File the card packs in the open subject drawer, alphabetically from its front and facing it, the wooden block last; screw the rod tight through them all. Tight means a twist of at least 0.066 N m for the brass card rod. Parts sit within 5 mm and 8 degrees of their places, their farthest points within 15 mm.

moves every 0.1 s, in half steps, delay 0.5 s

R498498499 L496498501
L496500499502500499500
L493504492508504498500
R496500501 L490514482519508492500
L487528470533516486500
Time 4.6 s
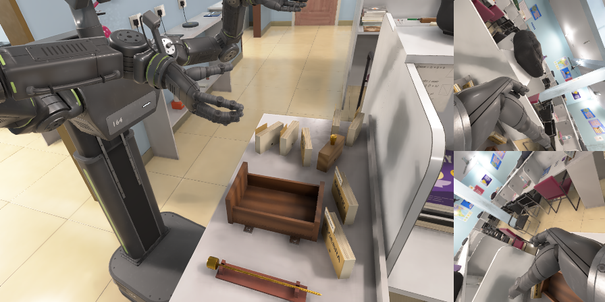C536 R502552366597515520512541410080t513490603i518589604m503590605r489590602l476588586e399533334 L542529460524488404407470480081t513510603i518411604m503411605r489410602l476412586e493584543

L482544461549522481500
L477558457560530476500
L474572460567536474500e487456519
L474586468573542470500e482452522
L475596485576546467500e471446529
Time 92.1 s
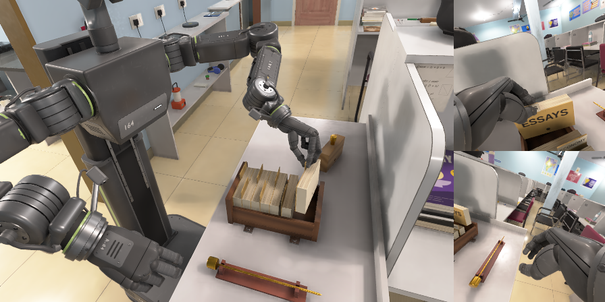C536 R473599313530591530585489449016t513525604i520554605m505554605r492534556l482533550e365569323 L542609380507584447407526528000t512465603i520458605m505456604r492464547l482465543e527566484

hold
hold
L493504506499490502500
L486510508499482504500
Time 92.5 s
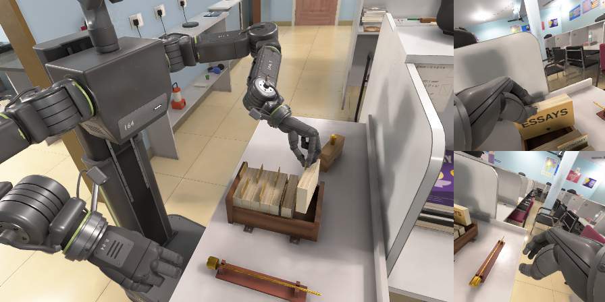C536 R473599313530591530585489449016t513525604i520554605m505554605r492534556l482533550e365569323 L542609380507584447407526528000t513465603i520458605m505456604r492464547l482465543e527566484

L478516509497480505500
L474518510497482505500
L476520511
L479522513
L487516514
L496512516e500498506
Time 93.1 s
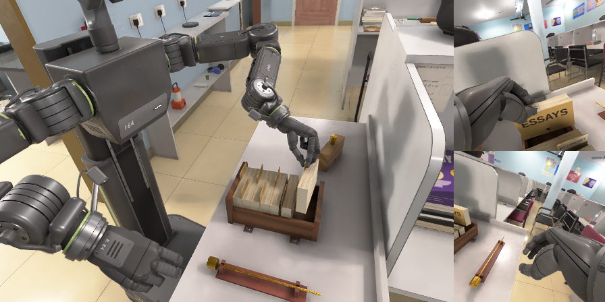C536 R473599313530591530585489449016t513525604i520554605m505554605r492534556l482533550e365569323 L541610381509584447406525523000t513465603i520458605m505456604r492464547l482465543e527566484

L501508516502500499500e500496506
L501506512504500499500
L500508506504500499500
L501510502506500498500
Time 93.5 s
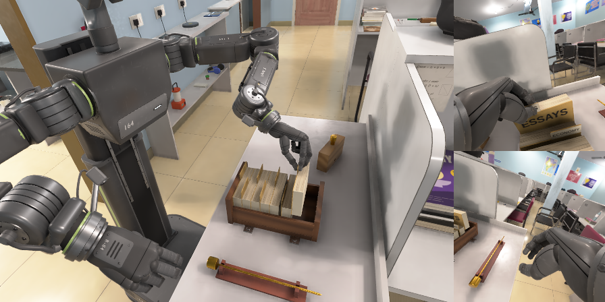C536 R473599313530591530585489449016t513525604i520554605m505554605r492534556l482533550e365569323 L538613382511584447404523516000t513465603i520458605m505456604r492464547l482465543e527569482

L499510498506500498500
L496512495508500498500
L495514491508500498500
L495514489508500498500
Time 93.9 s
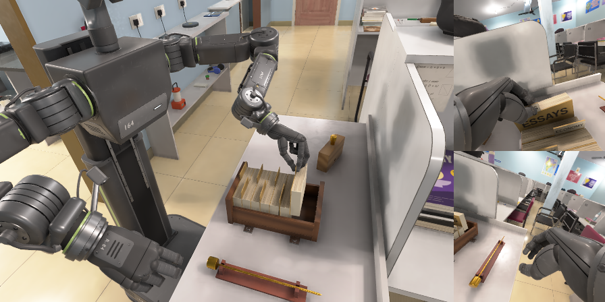C536 R473599313530591530585489449016t513525604i520554605m505554605r492534556l482533550e365569323 L537616384512584448404523516000t513465603i520458605m505456604r492464547l482465543e527569483

L496510493
L498504499
hold
hold
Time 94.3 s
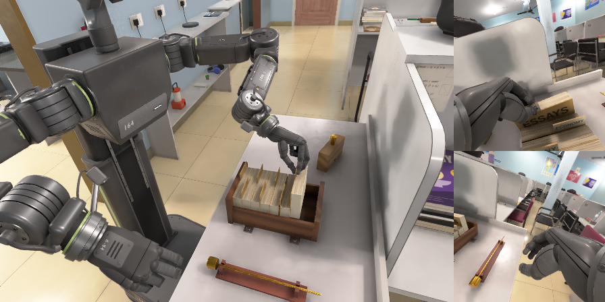C536 R473599313530591530585489449016t513525604i520554605m505554605r492534556l482533550e365569323 L537618384512586451404523517000t513465603i520458605m505456604r492464547l482465543e527569481

L499506502502500506500
L498514501503500512500
L500520500505500517500
L500524500506500521500t506473485i495517491m499514491
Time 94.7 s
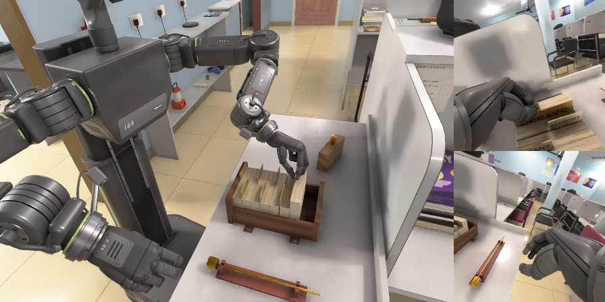C536 R473599313530591530585489449016t513525604i520554605m505554605r492534556l482533550e365569323 L537620382513588454404524517000t513465603i520458605m505456604r492464547l482465543e527570478

L498524501505500517500t502490496i498506497m500505497
L498520501503500512500t500501500i500499500m500499500
L499512502i500498500
Lt500501500i500498500m500499500
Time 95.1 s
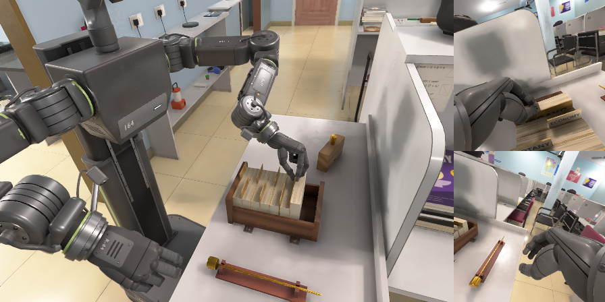C536 R473599313530591530585489449016t513525604i520554605m505554605r492534556l482533550e365569323 L536622382510589455404519518000t513465603i520458605m505456604r492464547l482465543e527571478

Lt501501500i500498500m500498500
Lt501505500i500493500m500494500r500501501l500500501
Lt500507501i500492500m500491501r500502503l501502502
L499500502m500490501r500501505l500502504
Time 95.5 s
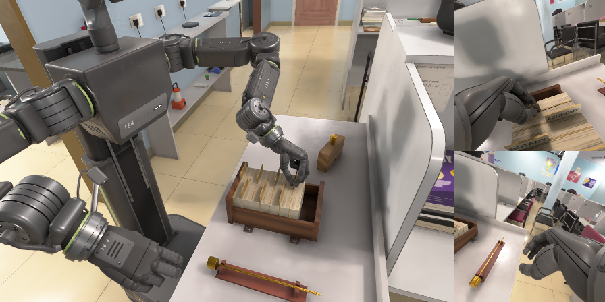C536 R473599313529591530585489449016t513525604i520554605m505554605r492534556l482533550e365569323 L536626381501591458402510518000t512467604i520456606m505455605r492464547l482465543e527572477

Lm500492501r500501504l500501503
Lt500503500m500494501
Lr500500502l500500501
Ll500500501
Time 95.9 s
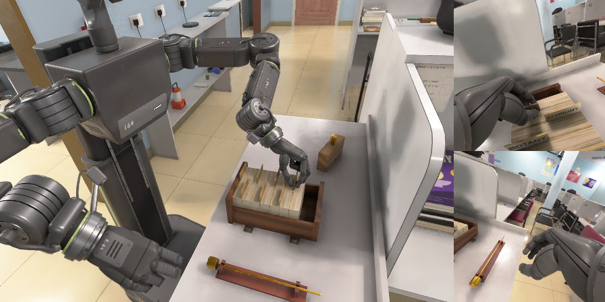C536 R473599313530591530585489449016t513525604i520554605m505554605r492534556l482533550e365569323 L536626381501591458402510518007t513470604i520451605m505451604r492465548l482465543e527572477

L501494502m499499501r500500502l500500501e501488496
L499478502r500500502l501500503e500482500
Re502500501 L501454504m500501501e501472504
L502428508t500499500m500504500e500460513
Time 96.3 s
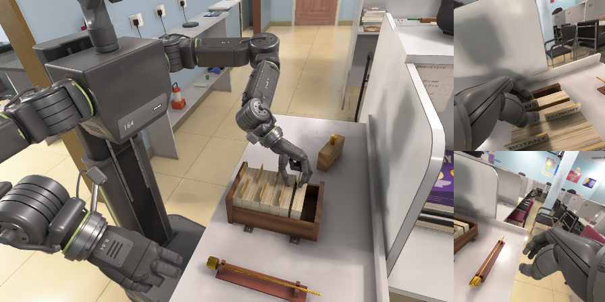C536 R473599313530591530585489449016t513525604i520554605m505554605r492534556l482533550e365569323 L536626381501591458402510518017t513474604i520446606m505443604r492466552l482467547e527572477

L513420521501504498500t500505500i500494500m501498500
L533432547502512493500
L553456572503518489500
L566480591504524486500e492492607
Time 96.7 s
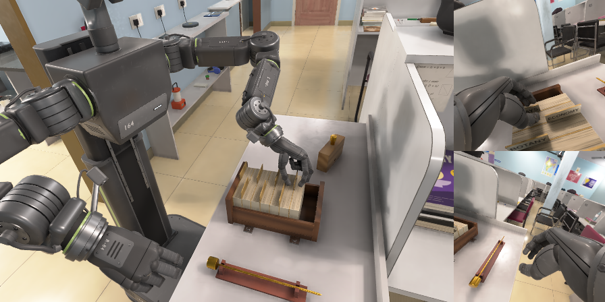C536 R473599313529591530585489449016t513525604i520554605m505554605r492534556l482533550e365569323 L536625381501591458402509518019t513476604i520446606m505442605r492466555l482467549e527571477

L573494599504526484500e485498613
L576500603504526484500e478500611
L576504603504526484500e473502606
L577504605504526484500
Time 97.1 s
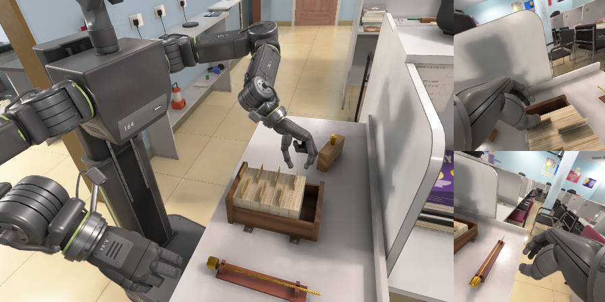C536 R472599313530591530585489449016t513525604i520554605m505554605r492534556l482533550e365569323 L540612386502591459403512522026t513480604i520441606m506441606r492466555l482467550e527564482

L577504605504528484500
L577504605504528484500
L573508599504526484500
L567512593504524484500e477494542
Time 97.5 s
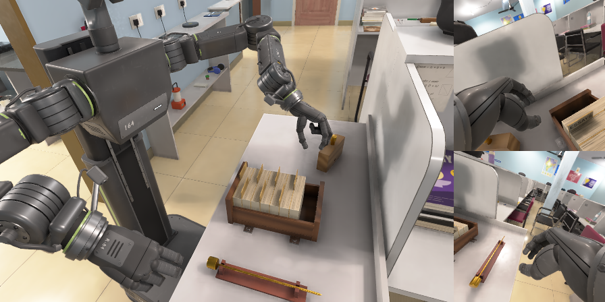C536 R473599313530591530585489449016t513525604i520554605m505554605r492534556l482533550e365569323 L553611402504592460409520537028t513480604i520441606m506440606r492466555l482467550e525563501

L556520575502518487500e485492525
L535528548502512491500
L518530524
L505520509
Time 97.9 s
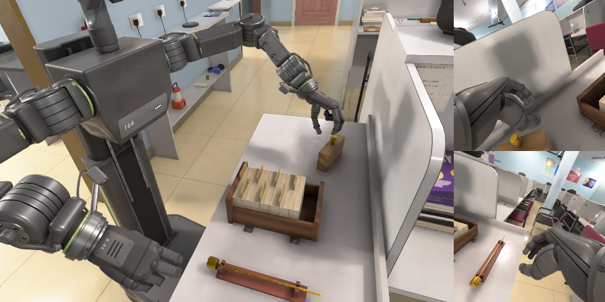C536 R473599313530591530585489449016t513525604i520554605m505554605r492534556l482533550e365569323 L566612420505592462419526552028t513480604i520441606m506440606r492466555l482467550e519564517

hold
hold
hold
hold
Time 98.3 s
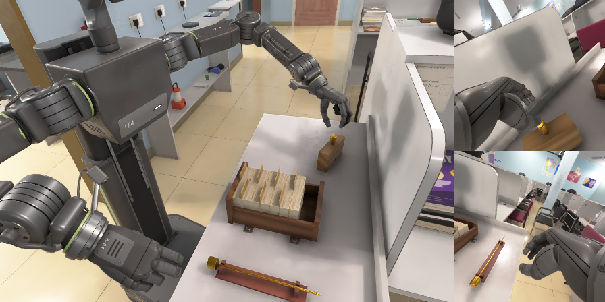C536 R473599313529591530585489449016t513525604i520554605m505554605r492534556l482533550e365569323 L575616431507592462426531560028t513480604i520441606m506440606r492466555l482467550e516563523

hold
hold
L498500499
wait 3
L496514501
L498528501
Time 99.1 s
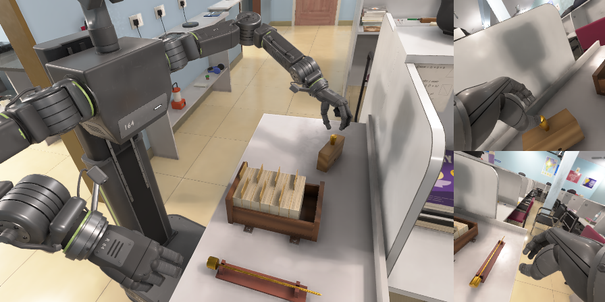C536 R473599313529591530585489449016t513525604i520554605m505554605r492534556l482533550e365569323 L576618432508592462427531561028t513480604i520441606m506440606r492466555l482467550e516564523

L498540501
L498542501500502500500t500497500i500504500m500504500
L498540501t500495500i500506500m500506500
L498534501i500506500m500506500
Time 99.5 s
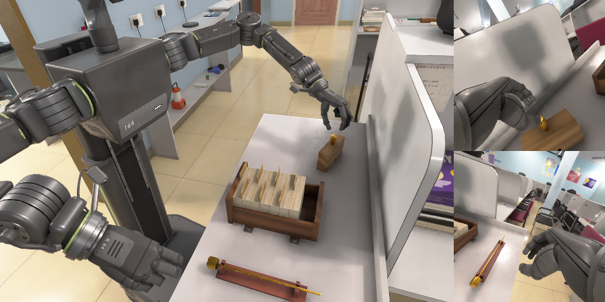C536 R473599313529591530585489449016t513525604i520554605m505554605r492534556l482533550e365569323 L576619432508592462427531561028t513480604i520441606m506440606r492466555l482467550e516564523

L498520501t500496500i500506499m500506499
Lt500497499i500502499m499502499
Lt500491498i499503499m499504498r500500498l500500498
Lt501485495i499506498m499507497
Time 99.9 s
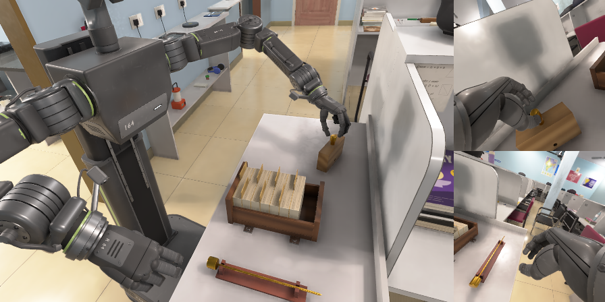C536 R473599313529591530585489449016t513525604i520554605m505554605r492534556l482533550e365569323 L576624431507592462427531561026t513480604i520441606m506441606r492466555l482467550e517567522

Lm500508496r500500497l500500498
Lt501486495i499509497m500510496l500500498
Lr500500498
Lt500487496r500500498l501500498
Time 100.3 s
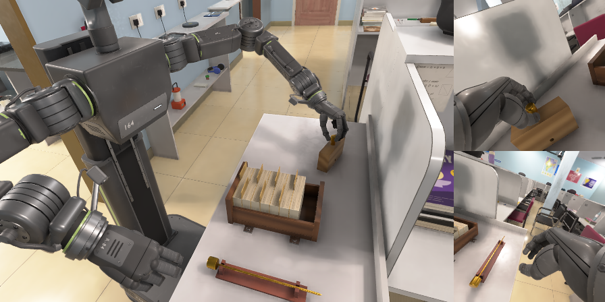C536 R473599313530591530585489449016t513525604i520554605m505554605r492534556l482533550e365569323 L576628431507592462427531561016t513476604i520448605m506447605r492466555l482467550e518569521

L499492502r500500498
L499478502
L498456501t500485495i498507498r499500498l500500498
L498428501
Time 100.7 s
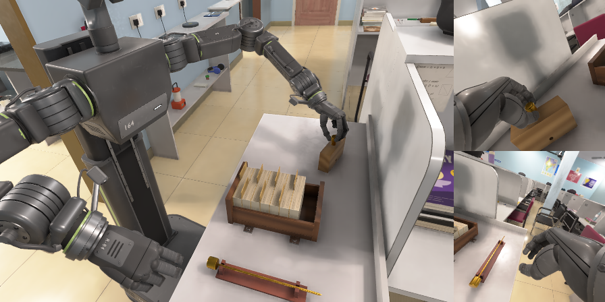C536 R473599313529591530585489449016t513525604i520554605m505554605r492534556l482533550e365569323 L576629431507592462427531561012t513473603i520449605m505447605r492466552l482467547e518569521

L490408486500498500500e496460501
L481398464501494502500
L468412434501488504500i500506498m500508497r500499499l500499499
L458438406503484503500
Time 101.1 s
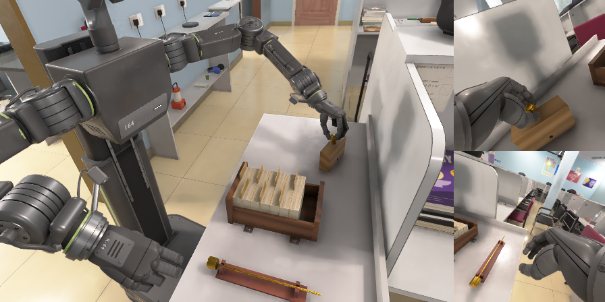C536 R473599313529591530585489449016t513525604i520554605m505554605r492534556l482533550e365569323 L576627432507592462427531561012t513474604i520451604m505448605r492466550l483467545e517568521

L450462388504480505500
L445474379504480505500e536480404
L443476377502478506500e534476388
L443478377502478506500e528476381
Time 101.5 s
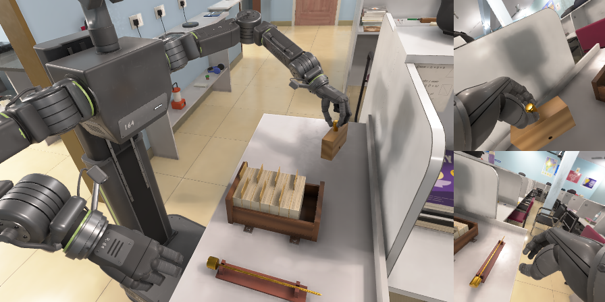C536 R473599313530591530585489449016t513525604i520554605m505554605r492534556l482533550e365569323 L574612428507592463426530560012t512474604i519451605m505448605r491466549l482467544e516562522

L443476377502478506500e521478373
L443478377502480506500e512482365
L444480381502480506500e502480364
L446482387504480505500e492484367
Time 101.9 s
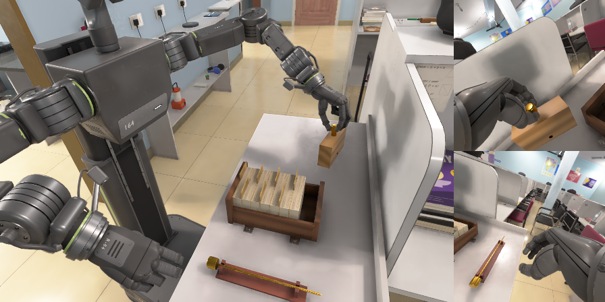C536 R473599313529591530585489449016t513525604i520554605m505554605r492534556l482533550e365569323 L566606409508594466418526552012t512474604i520451605m506448605r492466548l482466543e521559510

L456492407503484503500e487492387
L469508438501490502500t502484495r500499499l500499499e489504422
L483518470
L493512492498498501500
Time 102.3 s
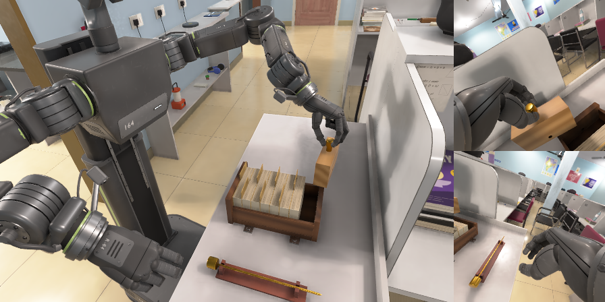C536 R473599313529591530585489449016t513525604i520554605m505554605r492534556l482533550e365569323 L556602388509595469411522541012t512474604i520451605m506448605r492466548l482466543e525555489

L498504501
hold
hold
hold
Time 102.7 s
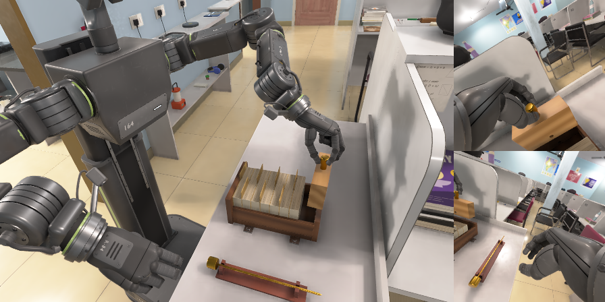C536 R472599313530591530585489448016t513525604i520554605m505554605r492534556l482533550e365569323 L549602372509595471408519533012t512474604i520451605m506448605r492465547l482465543e523553470

hold
L500498506
hold
hold
